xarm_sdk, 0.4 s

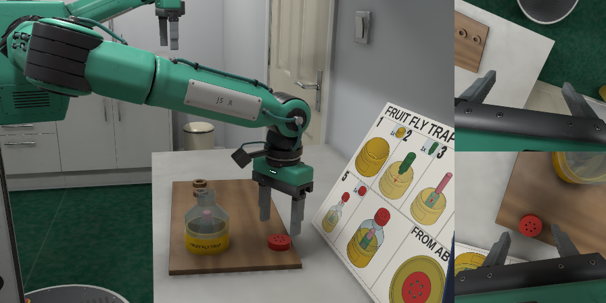R 478 -664 64, -1 0 -100, -34 94 0, 68. L 416 -82 349, 0 0 -100, 0 100 0, 110. Camera 108 -1362 461, 34 89 -31, 94 -35 0
right.set_servo_cartesian([478.2, -664.4, 64.5, 179.9, -0.3, -160.0])
right.set_gripper_position(524)
left.set_servo_cartesian([416.3, -82.4, 348.9, 179.9, -0.1, 180.0])
left.set_gripper_position(850)

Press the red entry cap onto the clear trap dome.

right.set_servo_cartesian([479.6, -663.0, 47.3, 179.9, -0.3, -160.0])
left.set_servo_cartesian([416.7, -81.8, 348.8, 179.9, -0.1, 179.9])
